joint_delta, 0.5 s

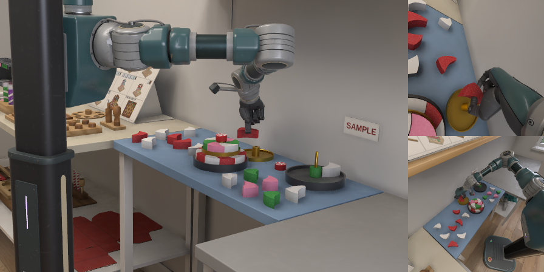R joints 99 68 -120 109 58 -38 32, 545 -271 870, 6 -13 -99, 92 39 0, 13, tips 17 27 107, 17 65 108, 6 45 63, -10 43 56, -22 42 51. Torso joints 671. Base. Camera -1097 -1002 1307, 85 46 -24, 48 -87 3

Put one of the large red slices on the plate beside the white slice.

R464585547538357297832487t501507498i501491496m500500500r500499500l501499501 B500500500
